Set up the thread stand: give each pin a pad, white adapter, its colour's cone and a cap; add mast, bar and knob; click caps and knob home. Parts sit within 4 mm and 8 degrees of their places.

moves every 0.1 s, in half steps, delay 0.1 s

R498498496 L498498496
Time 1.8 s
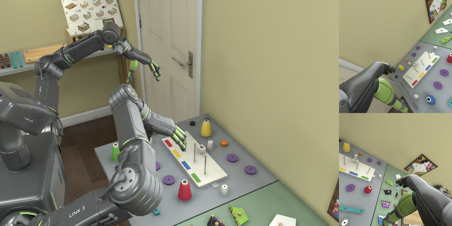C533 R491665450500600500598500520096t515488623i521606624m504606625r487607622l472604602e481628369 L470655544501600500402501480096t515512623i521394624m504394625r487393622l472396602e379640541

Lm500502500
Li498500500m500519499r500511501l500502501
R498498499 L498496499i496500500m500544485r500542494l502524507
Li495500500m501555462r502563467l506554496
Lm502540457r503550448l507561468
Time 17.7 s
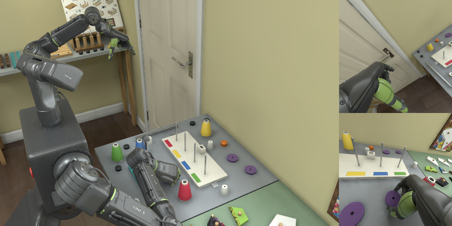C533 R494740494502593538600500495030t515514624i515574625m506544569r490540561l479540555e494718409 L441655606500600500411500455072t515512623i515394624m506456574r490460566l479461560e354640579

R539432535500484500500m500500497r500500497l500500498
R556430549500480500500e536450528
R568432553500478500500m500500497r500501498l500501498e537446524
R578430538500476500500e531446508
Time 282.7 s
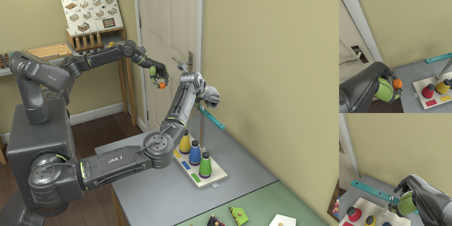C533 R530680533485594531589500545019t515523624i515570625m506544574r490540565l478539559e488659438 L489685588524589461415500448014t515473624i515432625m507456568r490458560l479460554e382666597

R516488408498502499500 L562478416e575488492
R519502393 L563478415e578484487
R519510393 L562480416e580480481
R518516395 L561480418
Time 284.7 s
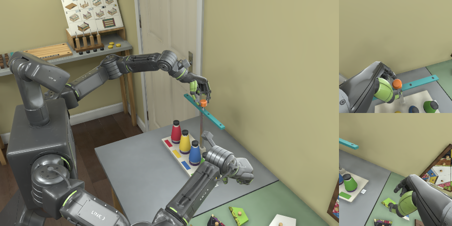C533 R548699448487595529591500542019t515523624i515570625m506544574r490540566l478539559e481676371 L531677534523589461415500448014t515474624i515432625m507456568r490458561l479460555e433657578

hold
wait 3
R498496503 L496498502
R497496505
hold
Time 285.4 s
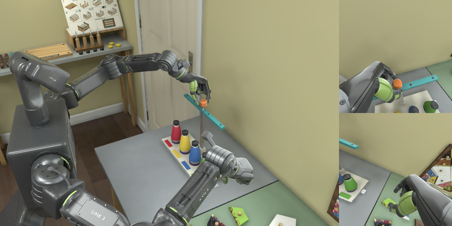C533 R548699448487595529591500542019t515523624i515570625m506544574r490540566l478539559e481676371 L530677534524589461415500448014t515474625i515432625m507456568r490458561l479460555e433657578

hold
hold
L497500500
L497502498
L496506495
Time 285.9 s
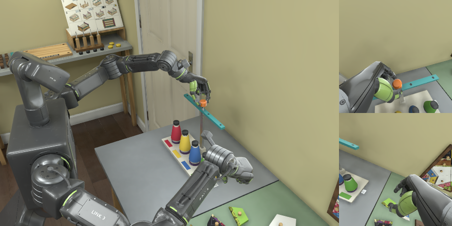C533 R547699449487595529591500542019t515523624i515570625m506544574r490540566l478539559e481676371 L530677534524589461415500448014t515474625i515432625m507456568r490458561l479460555e433657578

L496508495
L497508498
L497508500
L497510500
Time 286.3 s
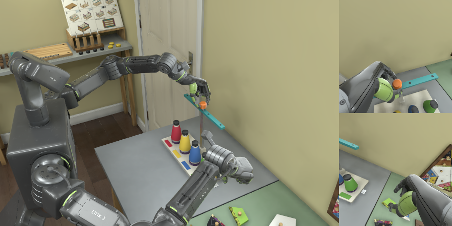C533 R547699449487595529591500542019t515523624i515570625m506544574r490540566l478539559e481676371 L530679533524589461415500448014t515474625i515432625m507456568r490458561l479460555e433658578

L497510500
L497508500
L497508500t502496499
L497508500
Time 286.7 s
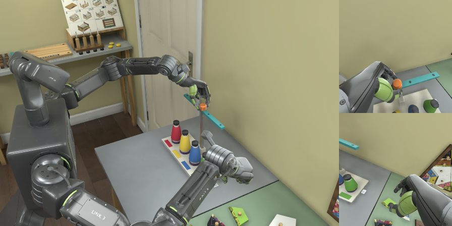C533 R547699449487595529591500542019t515523624i515570625m506544574r490540566l478539559e481676371 L530682533524589461415500448014t516473625i515432625m507456568r490458561l479460555e433659578

hold
hold
L499498502500500500500t499495499i501505499r500500499
hold
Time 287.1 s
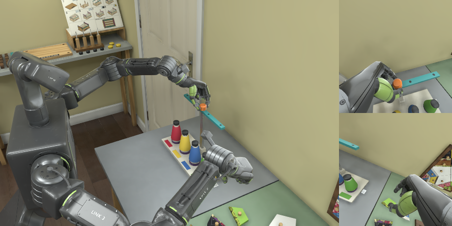C533 R547699449487595529591499542019t515523624i515570625m506544574r490540566l478539559e481676371 L530682533524589461415500448014t517473624i515433625m507456568r490458561l479460555e433660579

Lm500500499l500500499
hold
hold
L497498500
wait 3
Lt499497500i500503500
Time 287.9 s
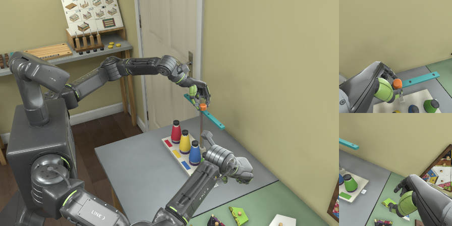C533 R547699449487595529591500542019t515523624i515570625m506544574r490540566l478539559e481676371 L530682534524589461415500448014t516474625i515432625m507456567r490459560l478460554e433659579

Lt500499500i500501500
Lt500502500i500498500
Lt500504500i500496500
Lt500507500i500493500m500500501r500500501l500500501
Li500495500m500500504r500500502l500500502
Lt499504500m499500506l500500503
Li500499500r500500502
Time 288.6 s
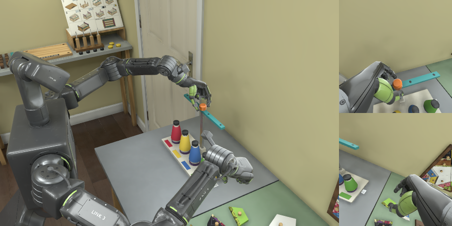C533 R547699449487595529591500542019t515523624i515570625m506544574r490540566l478539559e481676371 L530682534524589461415500448024t516480625i515426625m507456568r490459561l478460555e433660579

Lm500500503r500500502
Lm500500502r500500502l500500502
L497494500r500500502
L497488500r500500502
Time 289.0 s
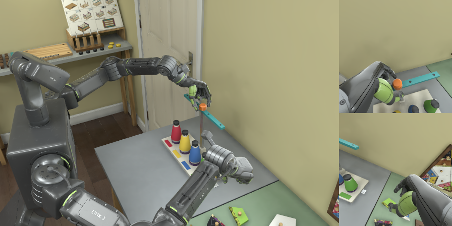C533 R547699449487595529591500542019t515523624i515570625m506544574r490540566l478539559e481676371 L530682534524589461415500448025t515481625i515425625m506456574r490459563l478460558e433660579

L496476499l501500501
L492460501r500501501
L479454509503498502500r500501501l501501501
L447462526508498506500
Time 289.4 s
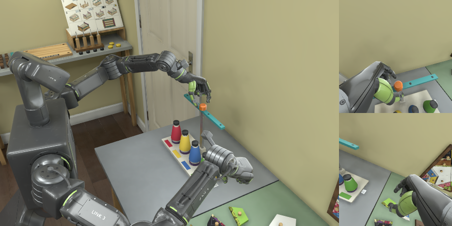C533 R548699449487595529591500542019t515523624i515570625m506544574r490540566l478539559e481676371 L528675534524590462415500447026t515481625i515425625m506456574r490459565l479460559e432656578

L419476541510498507500
L408490547510496507500
L409508548511496508500
L418536543513496509500e438508535
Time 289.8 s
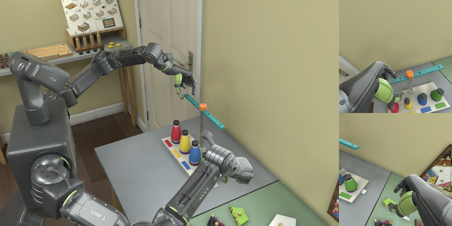C533 R547699449487595529591499542019t515523624i515570625m506544574r490540566l478539559e481676371 L513672543521593469416500445026t515481625i515425625m506456574r490460566l479461560e423655584

L431562535513496509500e445516529
L449582523510496510500e461526521
L465594515510496510500e475532514
L479598509511496508500e491528506
